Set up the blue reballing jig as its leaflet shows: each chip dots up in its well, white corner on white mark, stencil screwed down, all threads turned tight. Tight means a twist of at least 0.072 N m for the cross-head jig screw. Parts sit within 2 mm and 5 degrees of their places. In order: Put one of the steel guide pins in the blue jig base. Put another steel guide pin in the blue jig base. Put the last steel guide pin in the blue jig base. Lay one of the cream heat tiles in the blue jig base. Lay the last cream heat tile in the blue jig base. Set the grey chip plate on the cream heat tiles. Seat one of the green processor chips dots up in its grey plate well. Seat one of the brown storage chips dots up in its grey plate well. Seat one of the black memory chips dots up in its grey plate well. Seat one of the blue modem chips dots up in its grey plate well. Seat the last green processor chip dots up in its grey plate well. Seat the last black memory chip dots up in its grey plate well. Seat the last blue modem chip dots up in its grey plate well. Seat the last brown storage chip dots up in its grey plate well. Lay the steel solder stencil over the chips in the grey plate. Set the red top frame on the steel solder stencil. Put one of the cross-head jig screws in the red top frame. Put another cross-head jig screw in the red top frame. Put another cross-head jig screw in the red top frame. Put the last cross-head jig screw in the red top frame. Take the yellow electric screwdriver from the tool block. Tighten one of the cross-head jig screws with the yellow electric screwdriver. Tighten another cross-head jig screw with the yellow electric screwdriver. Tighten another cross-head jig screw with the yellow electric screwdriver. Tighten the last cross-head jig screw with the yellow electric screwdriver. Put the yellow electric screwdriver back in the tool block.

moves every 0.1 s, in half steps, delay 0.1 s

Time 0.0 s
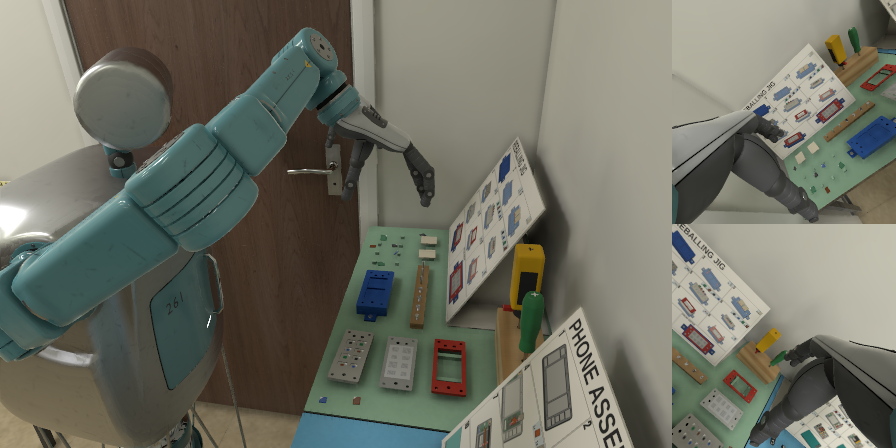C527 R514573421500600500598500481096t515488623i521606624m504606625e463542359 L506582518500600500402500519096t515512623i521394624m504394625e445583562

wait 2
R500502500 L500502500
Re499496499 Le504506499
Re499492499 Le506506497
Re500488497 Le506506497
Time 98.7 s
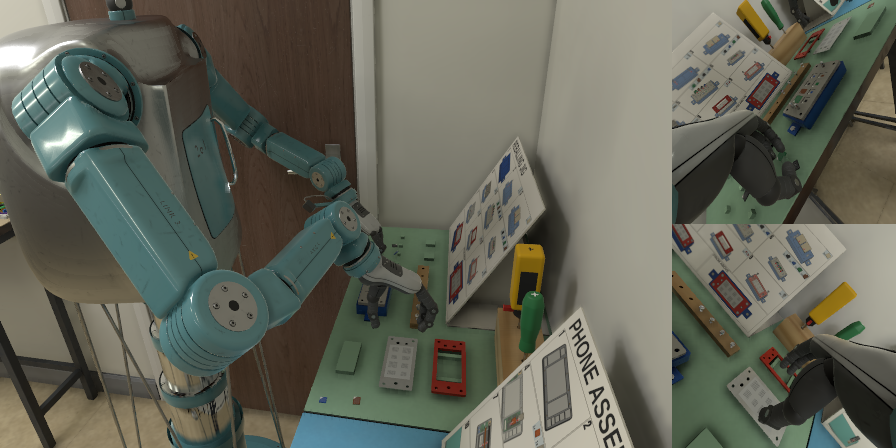C527 R519635424500600500600500495064t515507624i521586625m504586625e461582360 L510652508502600499417502556009t518470606i518436608m506457574e436582567

L501534499
L500520500
L500506500
hold
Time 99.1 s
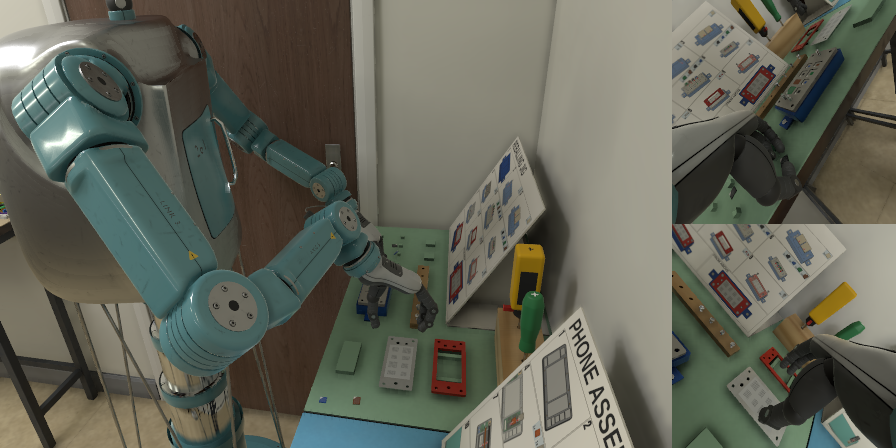C527 R519635424500600500600500495064t515507624i521586625m504586625e461582360 L510658508502600499416502555009t518471606i518436607m506457574e436584564

hold
Lt500495501i500504501
hold
Lt500496500i501505500
Lt500498500i501505500
Li501505500
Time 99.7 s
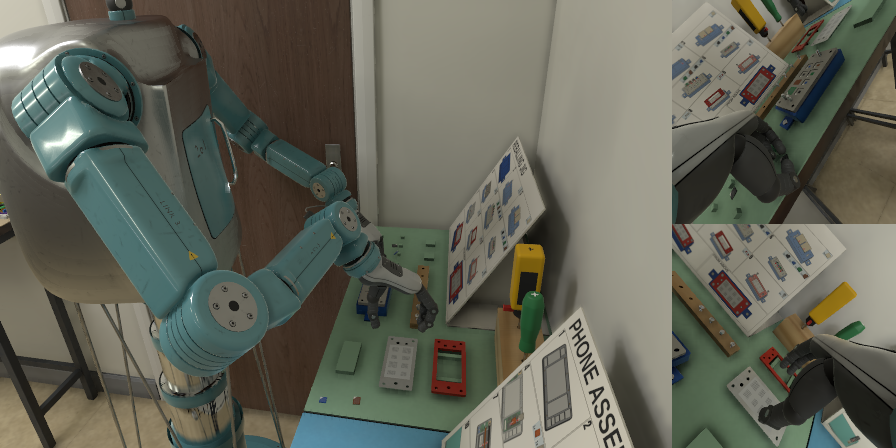C527 R519635424500600500600500495064t515507624i521586625m504586625e461582360 L510657508502600499416503555003t518466606i518440608m506457574e436584564

Li500502500
Lt500501499i500502499m500500499
Lt500499498i500503498m500500497
L499498501
L499484501t500497499i500504499m500500497
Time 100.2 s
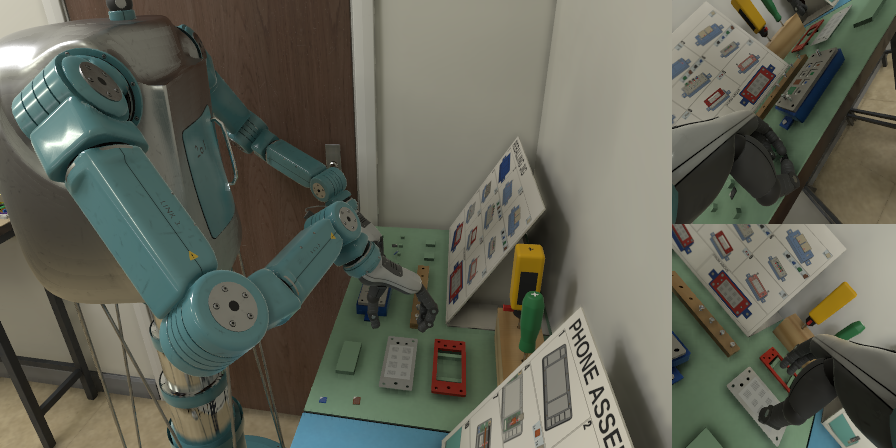C527 R519635424500600500600500495064t515507624i521586625m504586625e461582360 L510658508502600499416502555003t518467606i518442607m506457572e436584564

L500468500i501504499m500500497
L500460500m500500497
L500466500t500497498m500500497e507482516
Le507488510
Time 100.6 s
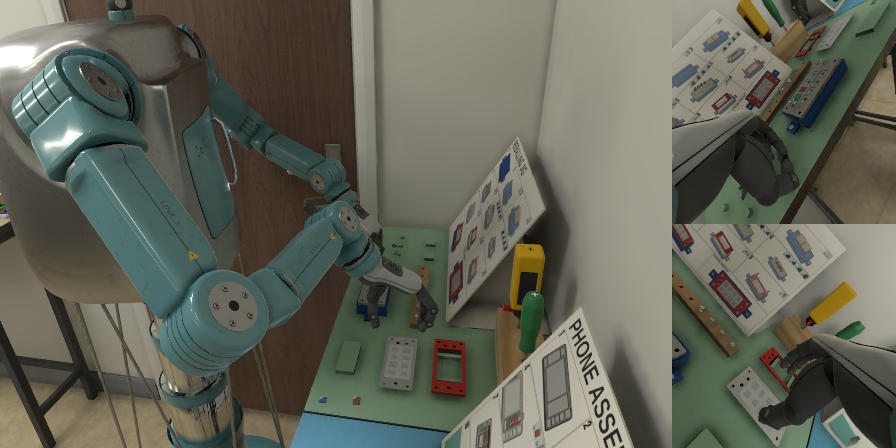C527 R519635424500600500600500495064t515507624i521586625m504586625e461582360 L510651508502600499416502555002t518467606i519442608m506457569e436583566

Lm500500497
hold
hold
L501484496m500499499
L503470486499496501500
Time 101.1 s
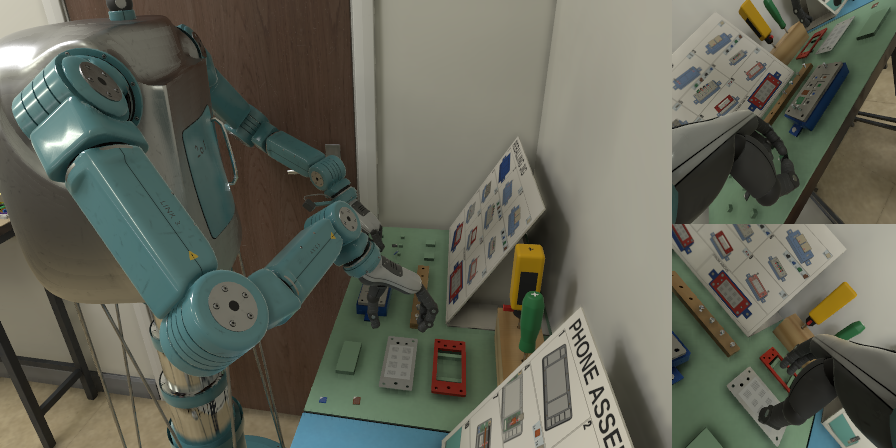C527 R519635424500600500600500495064t515507624i521586625m504586625e461582360 L510650508502600499416502555002t518466606i519442608m506457565e437581568

L507472459499488501500
L510482431500482500500
L512490411501476501500
L515496402501472501500
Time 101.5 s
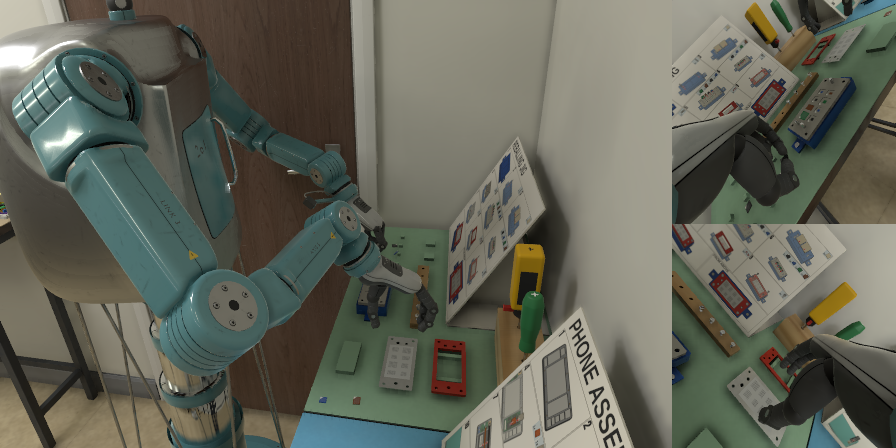C527 R519635424500600500600500495064t515507624i521586625m504586625e461582360 L511645500502600499412502548003t518466606i519442608m506456565e438585563

L516500398501472499500
L516502401501472499500
L512506416501478499500
L508510438500484500500
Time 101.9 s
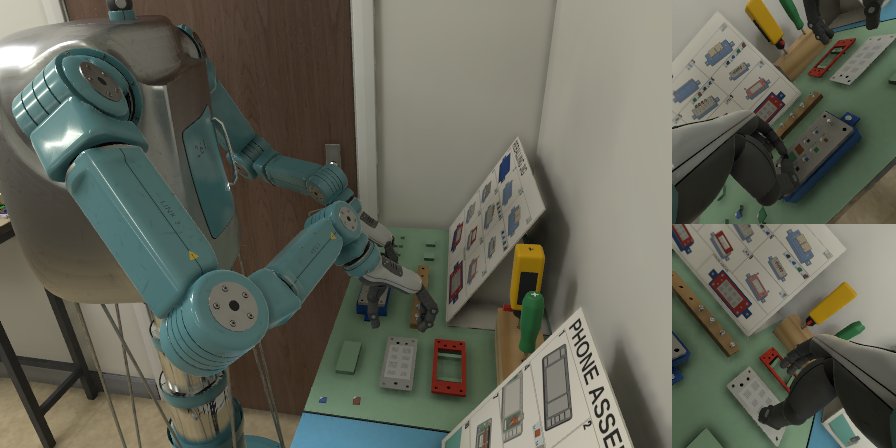C527 R519635424500600500600500495064t515507624i521586625m504586625e461582360 L514645479501600500404501529003t518466606i519442608m506456565e442596541

L505522466499490499500
L503530489
L500522500
hold
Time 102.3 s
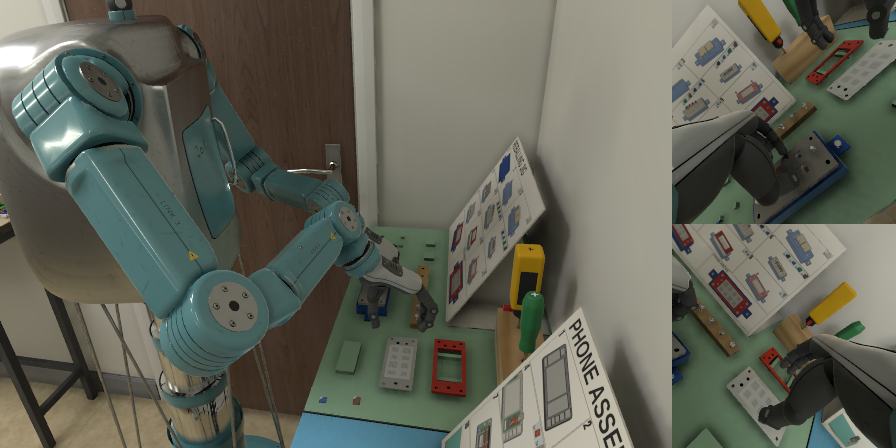C527 R519635424500600500600500495064t515507624i521586625m504586625e461582360 L515649470502600499402502521003t518466606i519442608m506456565e442599531

hold
hold
L499502501
hold
L500504500
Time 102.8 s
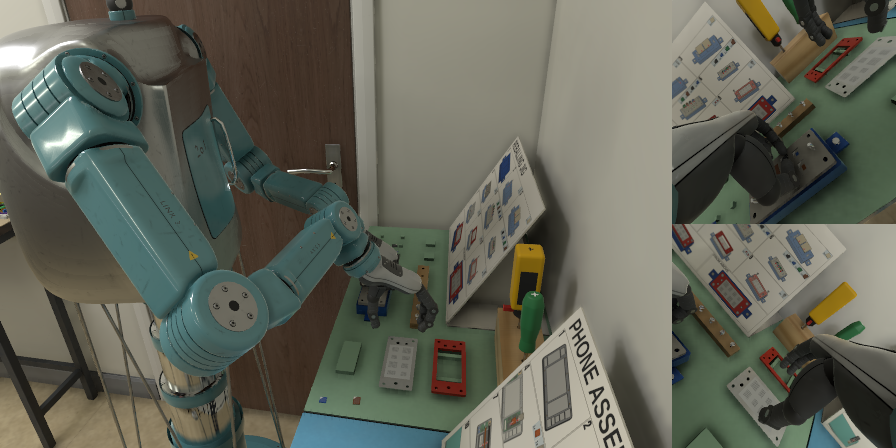C527 R519635424500600500600500495064t515507624i521586625m504586625e461582360 L515650470502600499402502522003t518466606i519442608m506456565e442599531

L500504500
hold
hold
Lt500499500i500502499
Lt500501500i500501500
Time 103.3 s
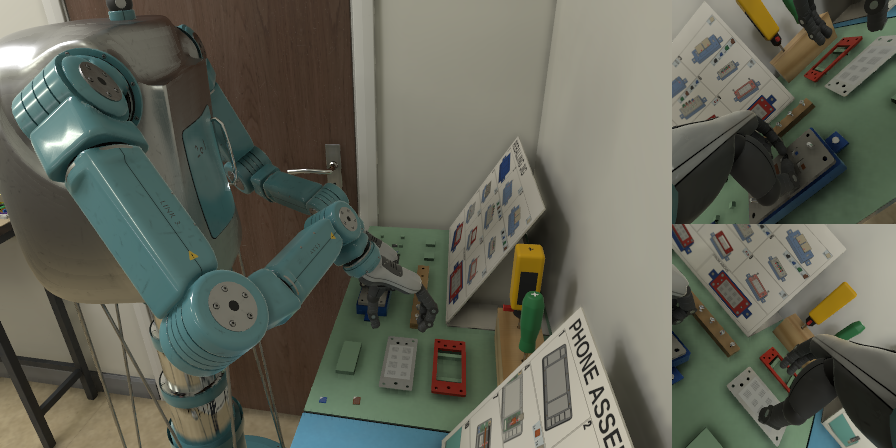C527 R519635424500600500600500495064t515507624i521586625m504586625e461582360 L515650470502600499402502522003t518466606i519442608m506456565e442599531

Li500499500
L500502500t500502500i500498500
Lt500503500i500496500
Lt500503500i500496501
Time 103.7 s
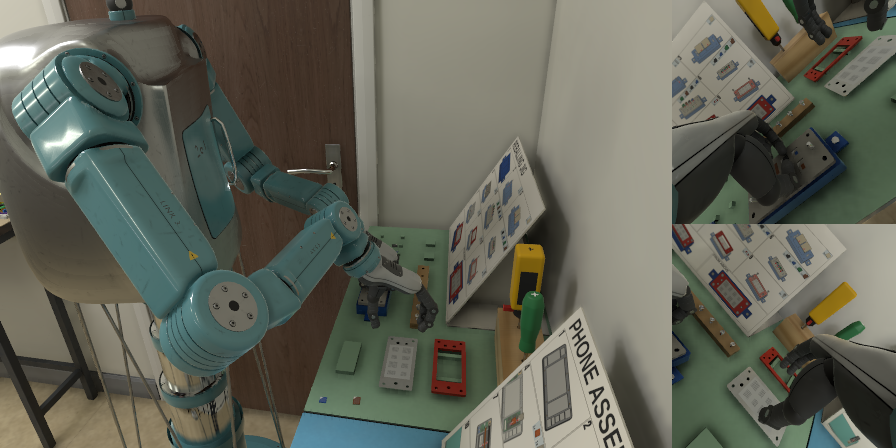C527 R519635424500600500600500495064t515507624i521586625m504586625e461582360 L515651471502600499402502522004t518468606i519442608m506456565e442599531

Li499496501
Li499496501
L500494500t500499500
L500482500
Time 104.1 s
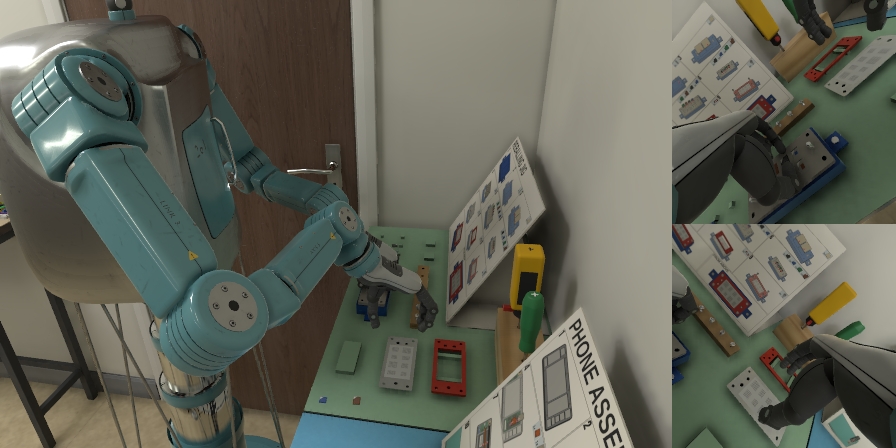C527 R519635424500600500600500495064t515507624i521586625m504586625e461582360 L515650470502600499402502522009t518471606i518438608m506456565e442599531

L501468501m500500502
L501460501m500501505
L500468500i500501499m500501507
L500484500m500500506
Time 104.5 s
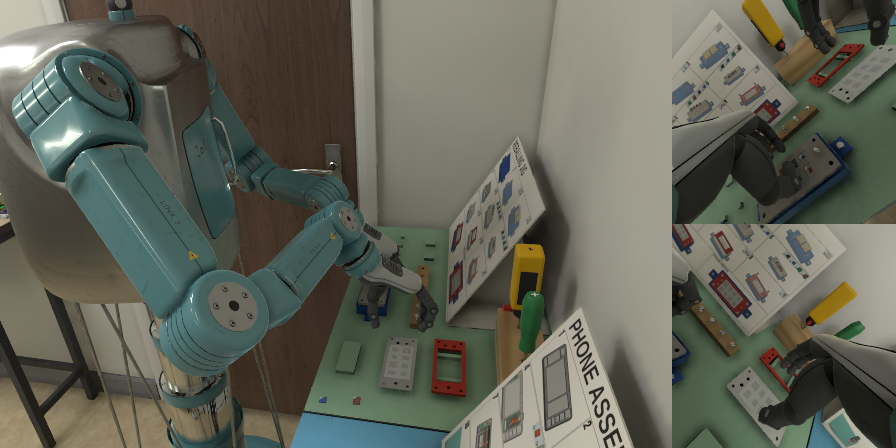C527 R519635424500600500600500495064t515507624i521586625m504586625e461582360 L515645471502600499402502522009t518470606i518436609m506456567e442599532

Lm500500504
hold
hold
Re493508504 Lm500500501
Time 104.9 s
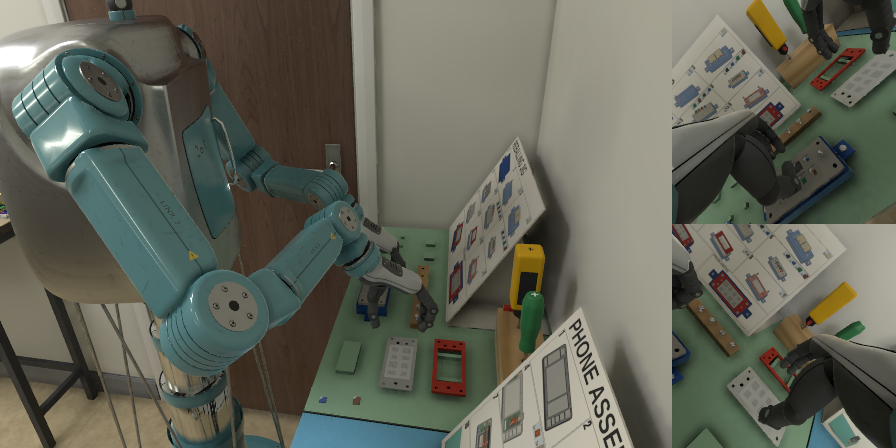C527 R519635424500600500600500495064t515507624i521586625m504586625e461582360 L515643471502600499402502522008t518470606i518436608m506457573e443599532

Re475528514
Re459542524
Re452548531
Re451546538
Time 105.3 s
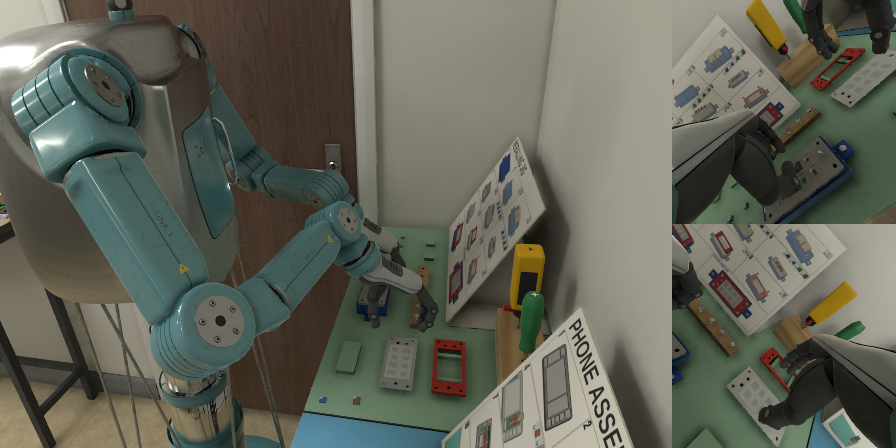C527 R519635424499600500600501495064t515507624i521586625m504586625e456587362 L515643471502600499402502522008t518469606i518436608m506457574e443599532

Re449544543
Re451540547
Re451538553
R500500500499502499500e456532553
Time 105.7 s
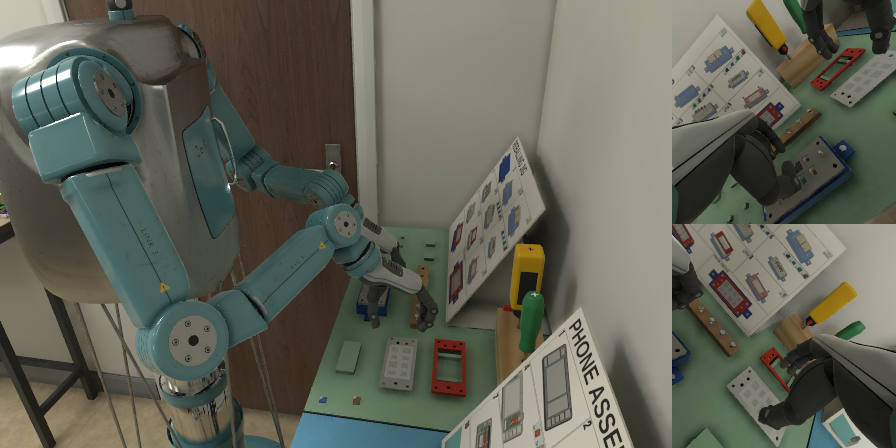C527 R519635424499600500600501495064t515507624i521586625m504586625e446596371 L515643471502600499402502522008t518469606i518436608m506457574e443598532

Re473518533
hold
R500500500
hold
hold
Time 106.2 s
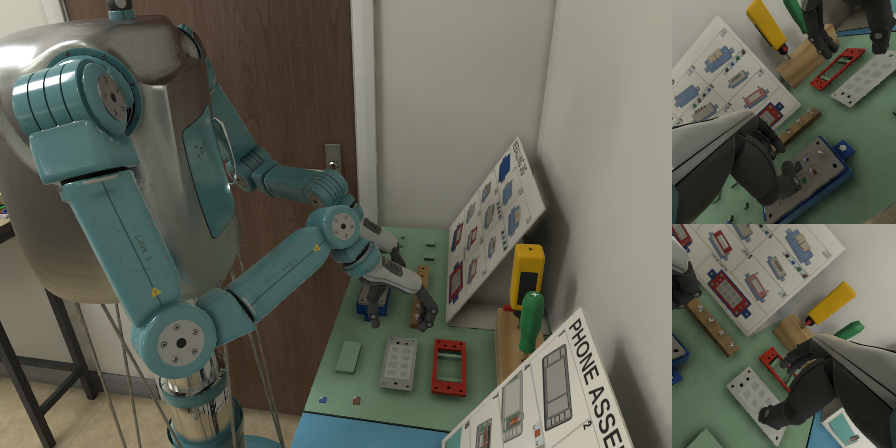C527 R519635424500600500600500494064t515507624i521586625m504586625e440600378 L515643471502600499402502522008t518469606i518436608m506457574e443599532

Re494504509
Re483510526
Re473514541
Re473514544
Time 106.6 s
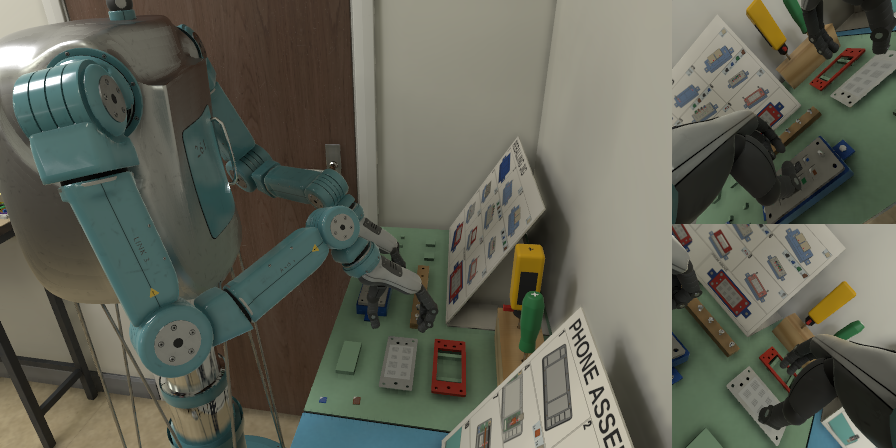C527 R519635424500600500600500494064t515507624i521586625m504586625e438601380 L515643471502600499402502522008t518469606i518436608m506457574e443599532

hold
hold
hold
hold
R491502494500488500500 L503500511496492501500e500498508
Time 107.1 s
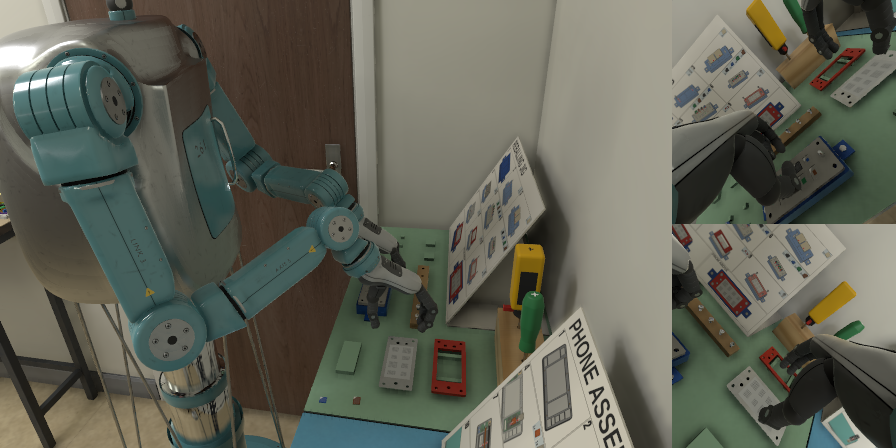C527 R519635424500600500600500494064t515507624i521586625m504586625e435603386 L515643471502600499402502522008t518469606i518436608m506457574e443599532

R480506486500474500500 L506500528489480503500
R465510476500456500500 L510500547480464503500
R453512468500442500500 L510502561473454502500
R446514464501434501500 L510502569472448497500
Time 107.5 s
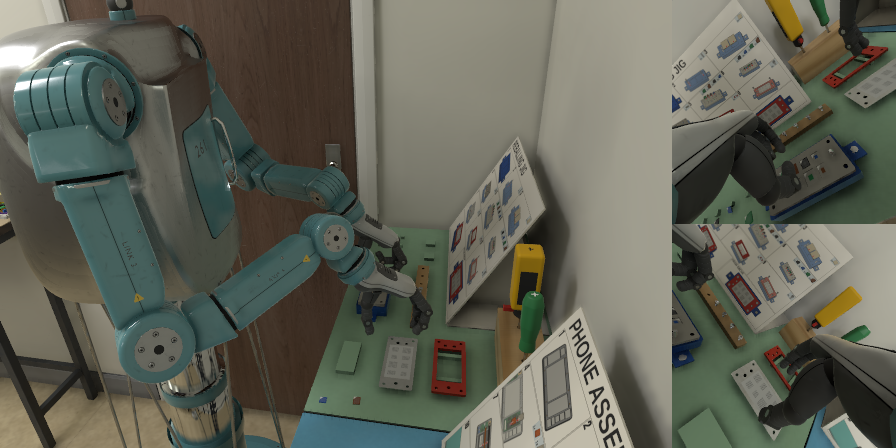C527 R515636421500600500599500512064t515507624i521586625m504586625e432602377 L516643476501600491400502507008t518469606i518436608m506457574e440599534

R445516462501430501500 L510502572470446493500
R445514462501430501500 L512504571469446492500
R446514464501430501500 L512504571472446489500
R446516464501430501500 L509504571473446487500e449508492
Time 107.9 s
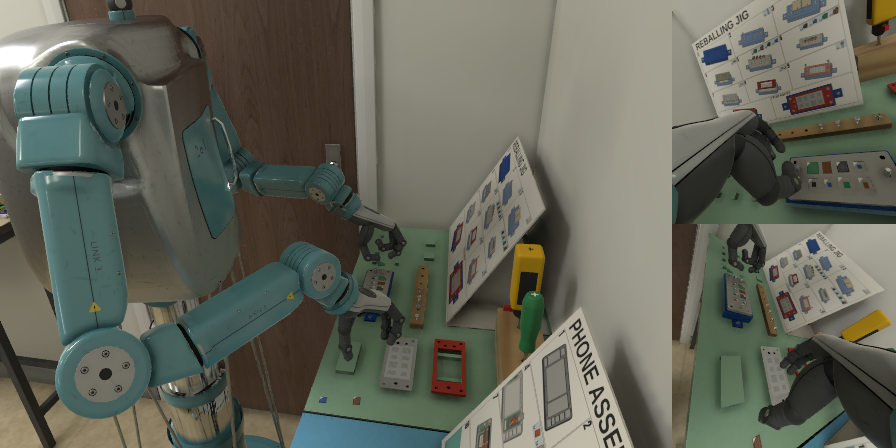C527 R504639414500600499582500558064t515507624i521586625m504586625e428592354 L519643490511595471405502469008t518469606i518436608m506457574e429601537

R446516461501430501500 L507504569474446483500e450508485
R446514461501432501500 L507504566477446480500
R449514464501436501500e511456463 L506506565479446479500
R460510472501448501500 L507506564480446477500e469506472
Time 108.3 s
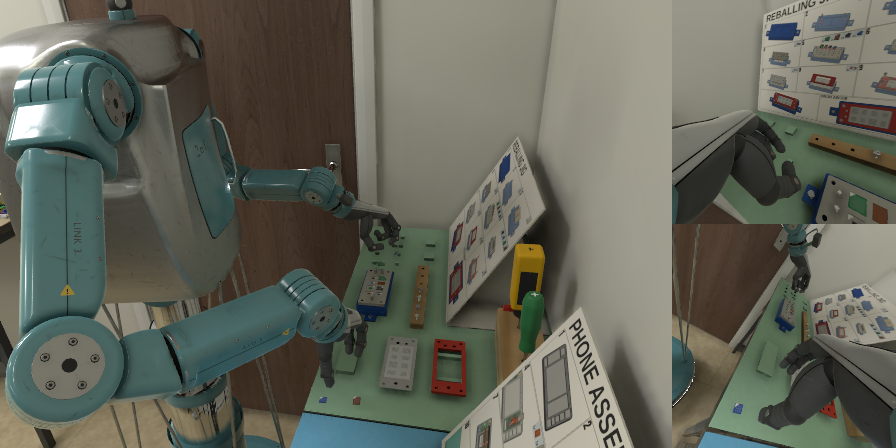C527 R492642406500600500543500590064t515507624i521586625m504586625e430578339 L522643504535586462425502434008t518469606i518437608m506457574e419603534

R473508482501464501500 L507508561484448476500e484502490
R486504492500480500500 L509512551487456479500e496502493
L506522537491466483500e500502492
L502532518496482490500e508500500
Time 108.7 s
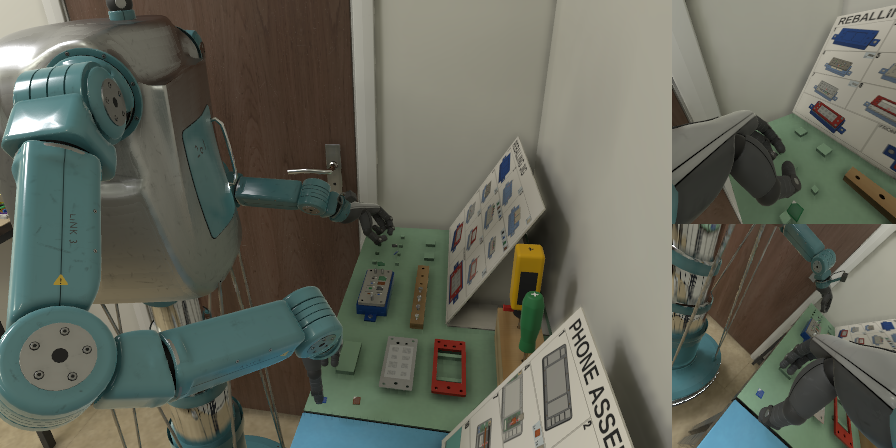C527 R486644402500600500516500599064t515507624i521586625m504586625e431574336 L525645517560574469453501412008t518469606i518437608m506457574e414604531

L500536506499494496500e511498508
L501524501e510498510
hold
hold
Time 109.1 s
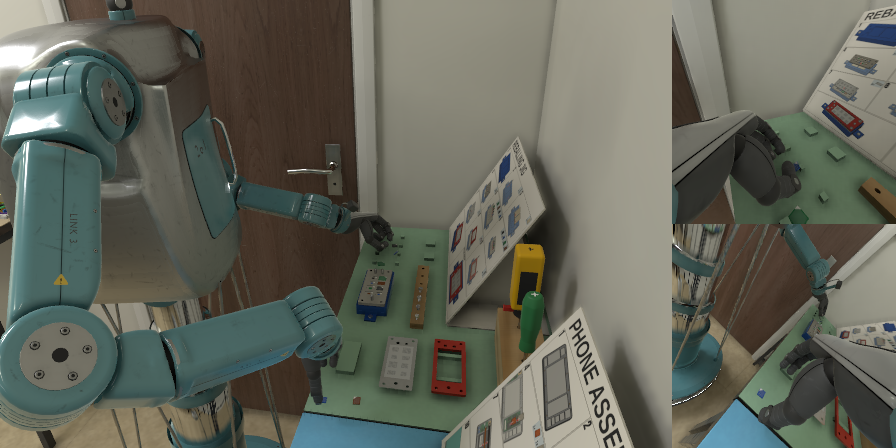C527 R485644402500600500516500599064t515507624i521586625m504586625e431574336 L525651520566570473461501408008t518469606i518437608m506457574e416603531

hold
L513508496
L524516490501502501500
L524524490
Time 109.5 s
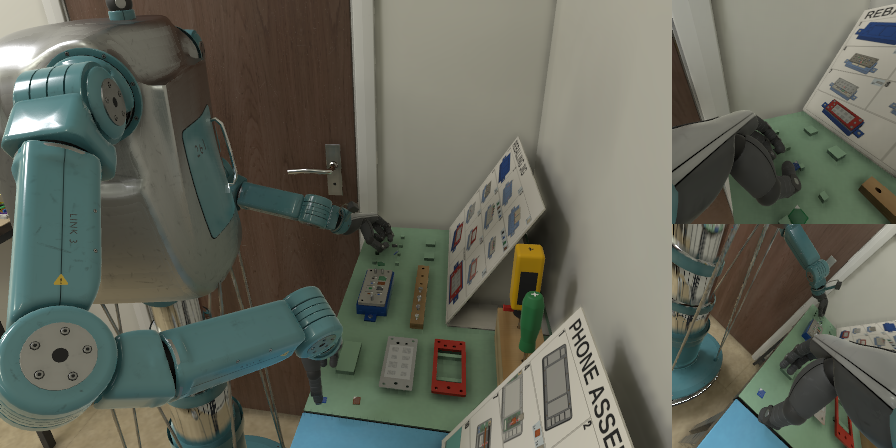C527 R485644402500600500516500599064t515507624i521586625m504586625e431574336 L526651519566570473461501408008t518469606i518437608m506457574e417603531

L516526493500502503500
R500500500 L507516496
L501506499
hold
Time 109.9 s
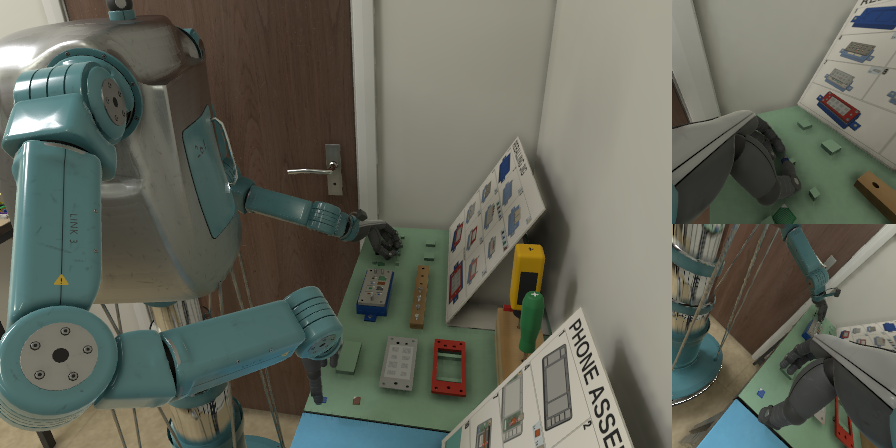C527 R485644402500600500516500599064t515507624i521586625m504586625e431574336 L530656518565571473460501409008t518469606i518437607m506457574e422604529

Li500501500
hold
Lt500495500i500505500
hold
Li500505500
Li501505500
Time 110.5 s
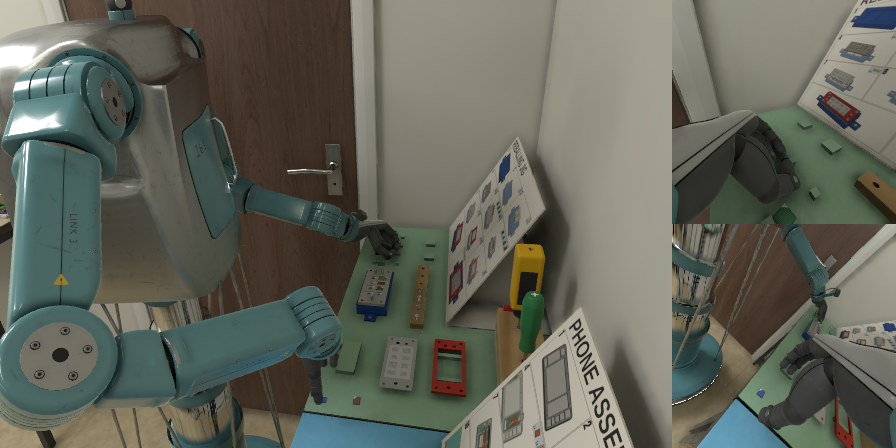C527 R486644402500600500516500599064t515507624i521586625m504586625e431574336 L530656518564571473460501409003t518466606i518440608m506457574e422604529

Lt500499500i501505500
Lt500502499i500501499
Lt500499498i500502498m500500498
Lm500500497
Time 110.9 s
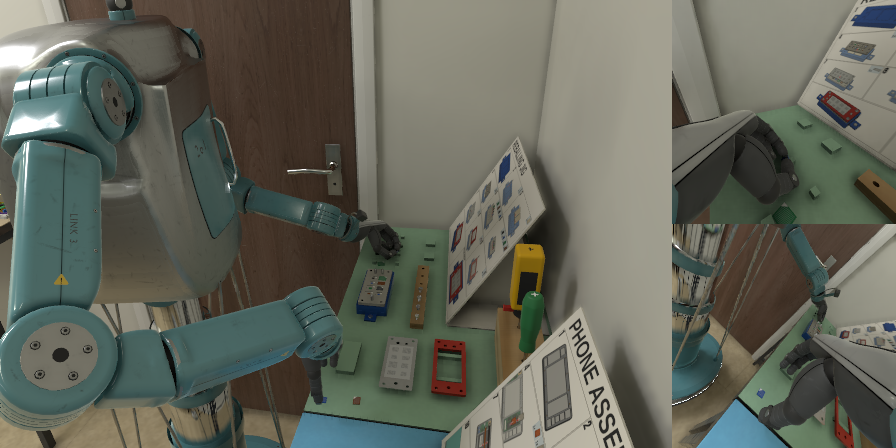C527 R486644402500600500516500599064t515507624i521586625m504586625e431574336 L530656518564571472460501409001t518466607i519443608m506457574e422604529

L500492500t500496499i500503499m500500497
L500480500m500500497
L500468500m500500497
L500462500i501504498m500500497
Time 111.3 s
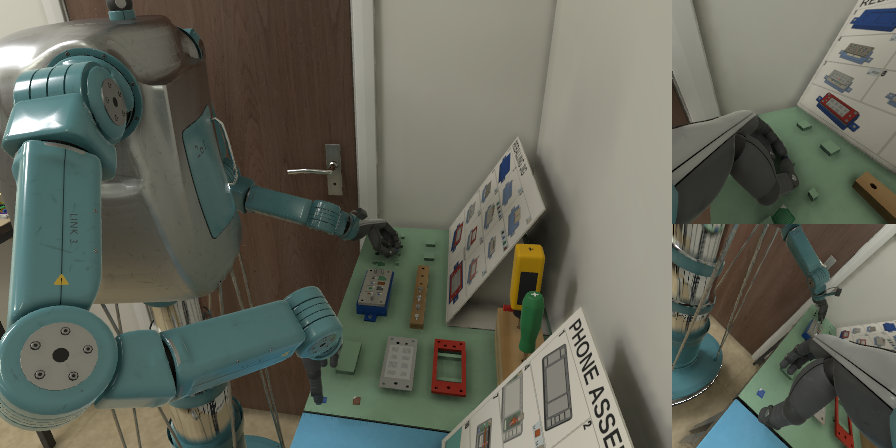C527 R486644402500600500516500599064t515507624i521586625m504586625e431574336 L530654518564571472460501409001t517466606i518443608m507457571e421604529

L500468500t501496498m500500497
hold
L500496500m500500497
hold
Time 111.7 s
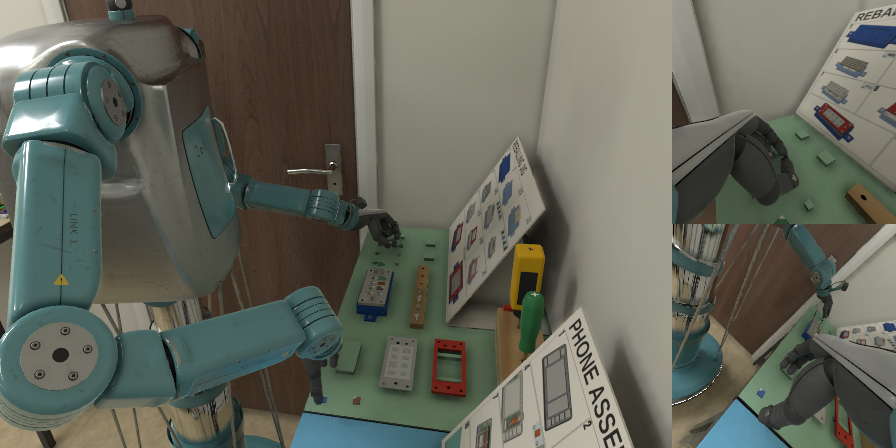C527 R486644402500600500516500599064t515507624i521586625m504586625e431574336 L530648518564571472460501409001t518466606i519443608m507457567e420604530

hold
Le504498510
Le514492534
Le526484554
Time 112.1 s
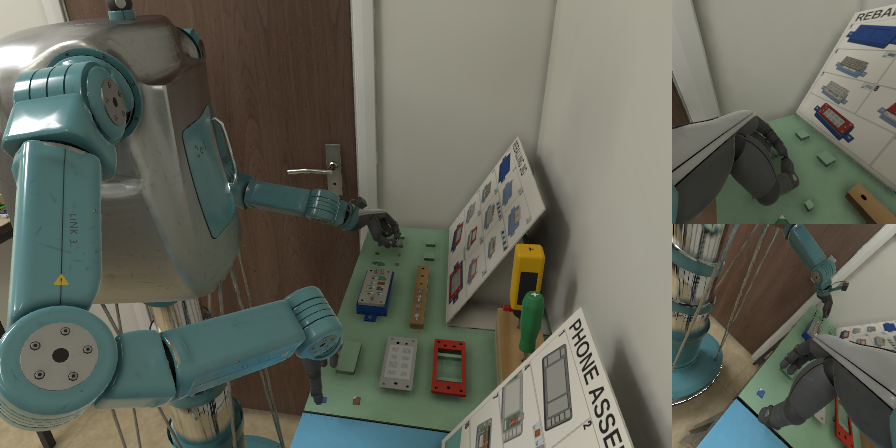C527 R486644402500600500516500599064t515507624i521586625m504586625e431574336 L530648518564571472460501409001t518466606i519443608m507457565e421603531

L501500501e534480562
Le537476559
L500500500e540472556
Le543470551
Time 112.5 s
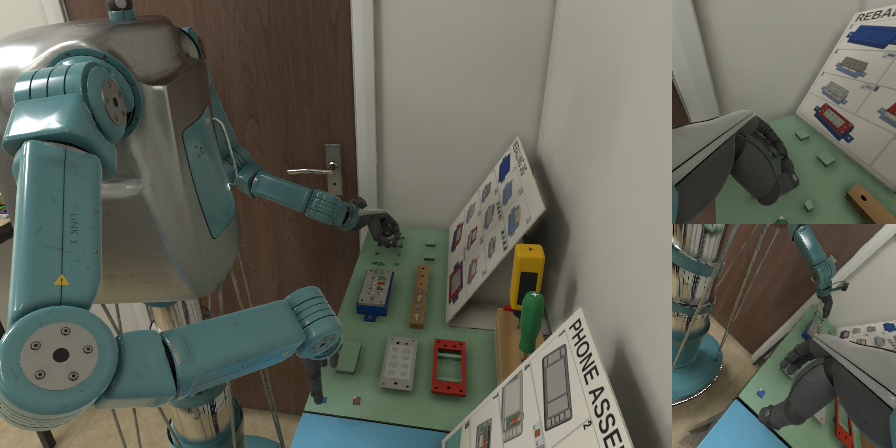C527 R486644402500600500516500599064t515507624i521586625m504586625e431574336 L530648518565571473460501408001t518466606i519443608m507457565e427600542

Le543470545
Le545468539
Le547466535
Le547464529
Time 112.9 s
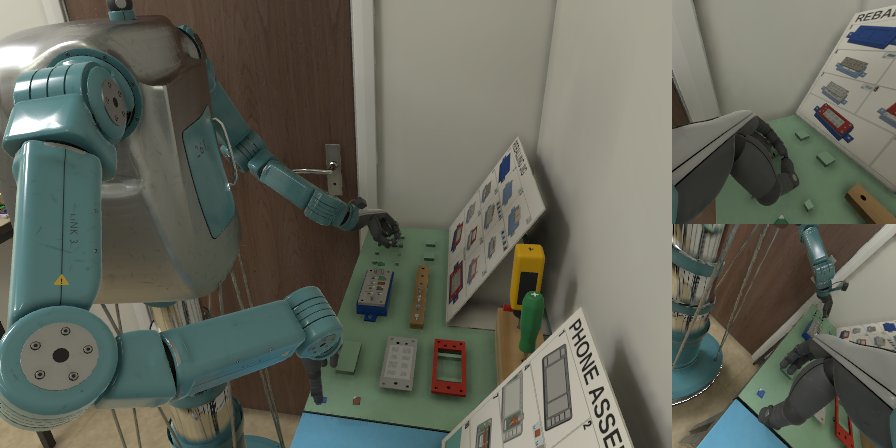C527 R486644402500600500516500599064t515507624i521586625m504586625e431574336 L530648518565571473460501408001t518466606i519443608m507457565e436593552

Le547464524
Le547464521
Le547464515
Le547464512
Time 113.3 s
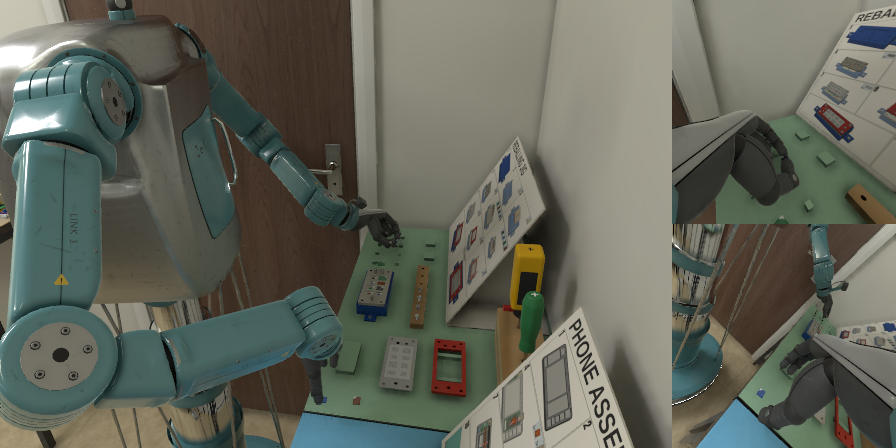C527 R486644402500600500516500599064t515507624i521586625m504586625e431574336 L530648518565571472460501409001t518466606i519443608m507457565e446586557

Le545466508
L499490493501500504500
L496478484504498507500
L487478456507494518500
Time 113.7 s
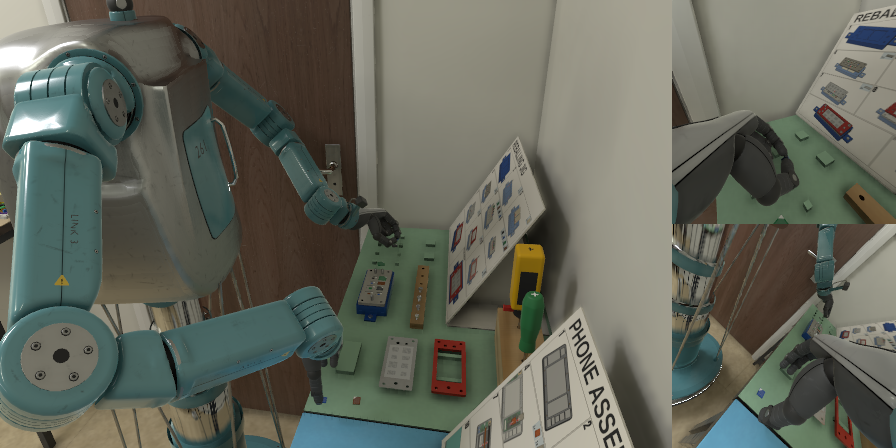C527 R486644402500600500516500599064t515507624i521586625m504586625e431574336 L530647517564572473460501408001t518466606i519443608m507457565e454579559

L481488425511490528500
L478494403514488537500e548520415
L477496395516486541500e553516395
L475496394513486544500e549514382
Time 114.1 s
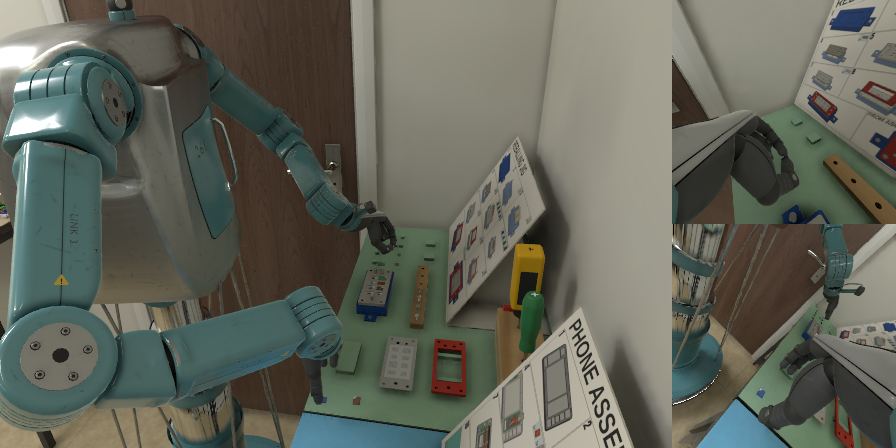C527 R486644402500600500516500599064t515507624i521586625m504586625e431574336 L525645502548586484466502406001t518466606i519443608m507457565e460582549

L474498393513486544500e540508374
L474498393513486544500
L477498393510488544500
L477502407509490540500e520476374
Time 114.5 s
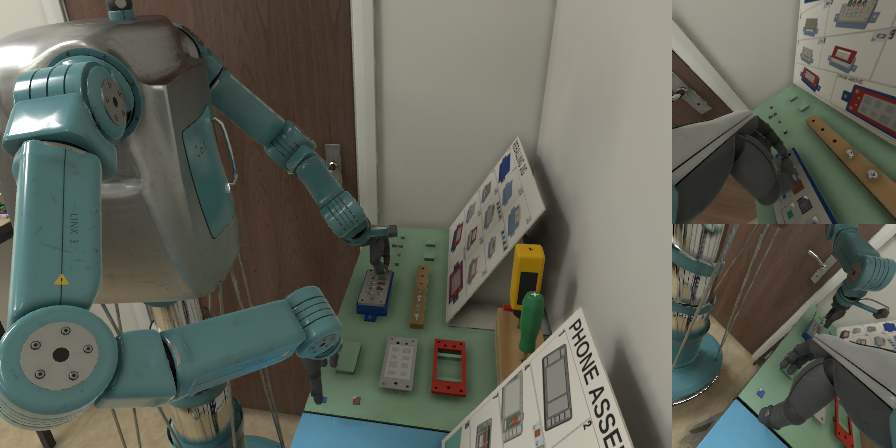C527 R486644402500600500516500599064t515507624i521586625m504586625e431574336 L518645480520598497476502403001t518466606i519443608m507457565e469584522

L480506427506490531500e521462394
L490514456504494518500e514468429
L497524483e503486463
L501522499
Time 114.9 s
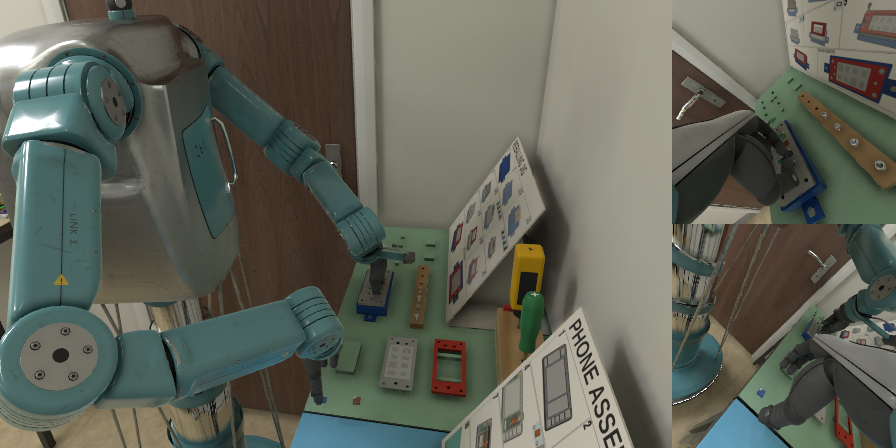C527 R486644402500600500516500599064t515507624i521586625m504586625e431574336 L514647466501600502481502402001t518466606i519443608m507457565e472578500

hold
hold
hold
L500504500500498500500
L499508501
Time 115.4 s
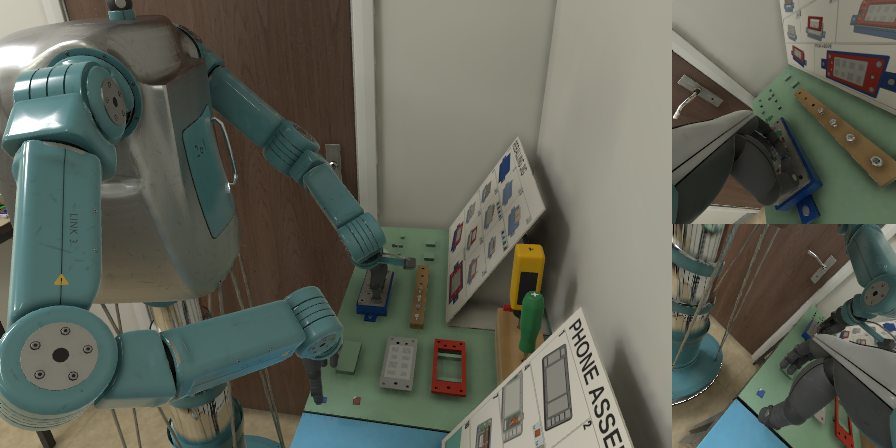C527 R486644402500600500516500599064t515507624i521586625m504586625e431574336 L514649466501600502481502402001t518466606i519443608m507457565e472577498

L500508500
hold
hold
hold
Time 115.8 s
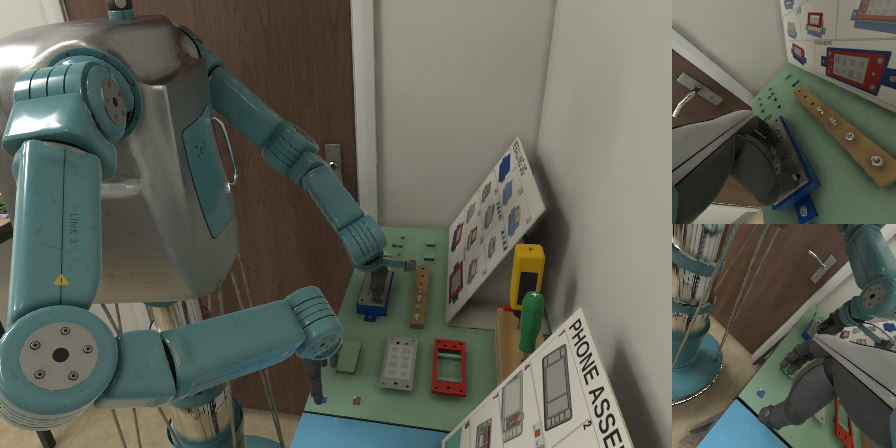C527 R486644402500600500516500599064t515507624i521586625m504586625e431574336 L514650467501600502482502402001t518466606i519443608m507457565e471578497

L500502500t500498499i500502499m500499500
Lt500501500i500501500m500500499
Li500499500m500501500
Lt500502500i500498500m500501500
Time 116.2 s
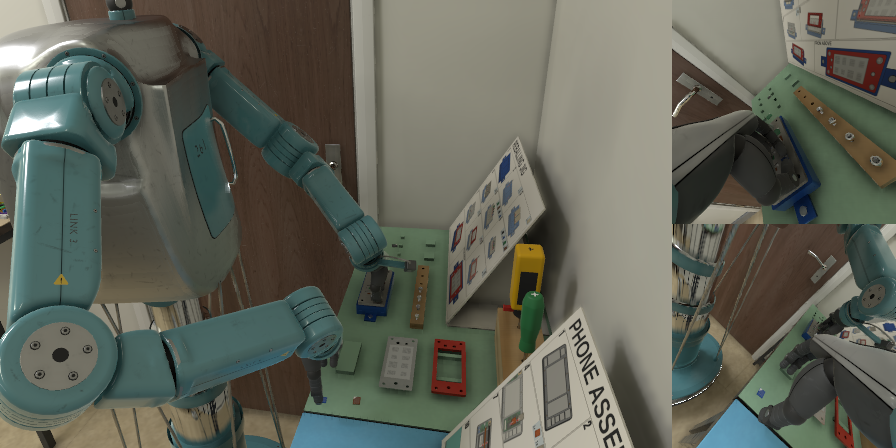C527 R486644402500600500516500599064t515507624i521586625m504586625e431574336 L514650466501600502482502402002t518466606i519443608m507456564e471578497

Lt500503500i500497500
Lt500504501i499496500
Lt500503500
Li500497500
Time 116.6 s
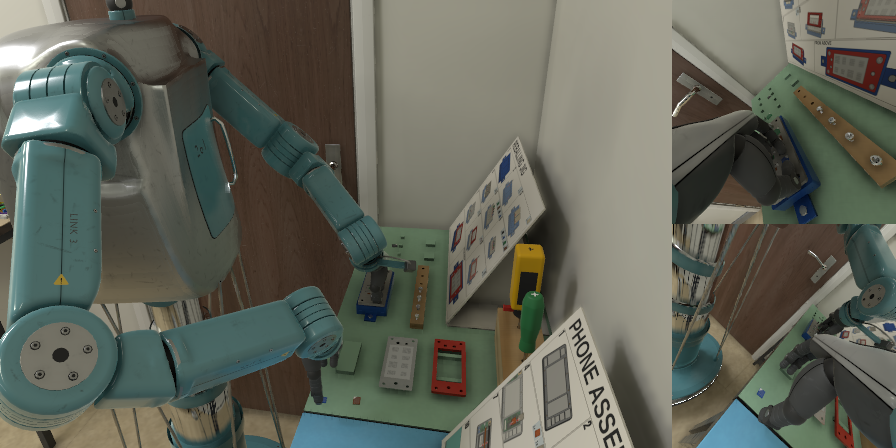C527 R486644402500600500516500599064t515507624i521586625m504586625e431574336 L514651466501600502482502402006t518469606i518440607m507457565e471578497

L500492500i500499500
L500480500i500500501
L500468500t500499500i500499500m500500503
L501462501t500498500i500499500m500500506
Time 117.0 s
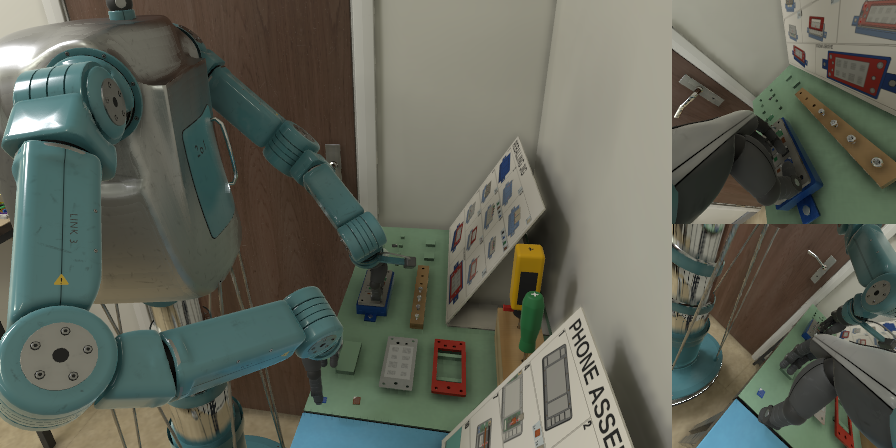C527 R486644402500600500516500599064t515507624i521586625m504586625e431574336 L514648466501600502482502402008t518471606i518438608m507457565e472578498

L500468500m500500506e516488515
L500484500m500499506e511490508
hold
hold
